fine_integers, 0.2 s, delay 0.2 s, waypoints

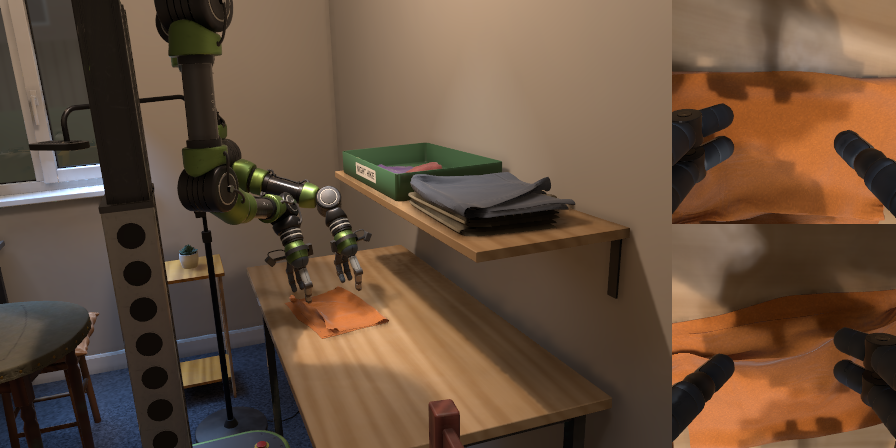R 292 -48 84, 10 8 -99, -11 99 7, 64, tips 0 -41 145, 12 40 147, -12 40 147. L 440 -32 84, 11 0 -99, 11 -99 1, 65, tips 0 42 145, 12 -40 146, -12 -40 146. Base. Camera -15 -1460 670, 27 92 -27, 95 -30 -6
29174,-4819,8417,-1644,30296,1142,6437,0,-4148,14526,1151,3999,14673,-1152,4000,14675,44005,-3192,8357,31240,1737,1705,6484,0,4164,14480,1152,-4038,14640,-1151,-4020,14628,0,0,0

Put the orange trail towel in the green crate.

30405,-4665,4113,-2021,31005,395,6460,0,-4175,14527,1151,4036,14675,-1152,4007,14670,45351,-2748,4059,31290,2012,481,6507,0,4192,14482,1152,-4003,14642,-1151,-4057,14631,-36,-60,-1
